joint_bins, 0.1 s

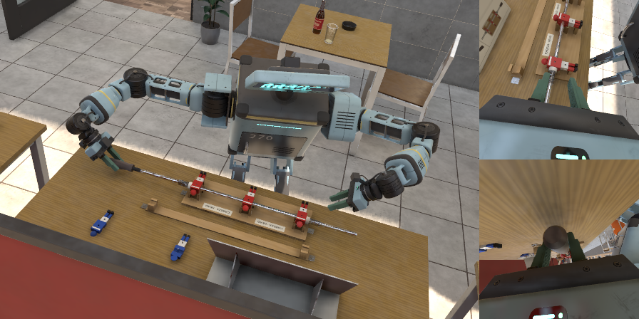R joints 124 112 -100 85 -46 94 77, 273 -595 49, 20 69 -70, -96 27 0, 32. L joints -37 125 69 100 -34 69 106, 482 182 154, -19 -69 -70, -96 27 0, 36. Torso joints 360. Base. Camera 1619 -261 1274, -76 7 -65, -1 99 12

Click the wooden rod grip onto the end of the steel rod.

127 129 129 136 128 123 132 0 128 128 128 128 128 128 128 84 128 128 128 128
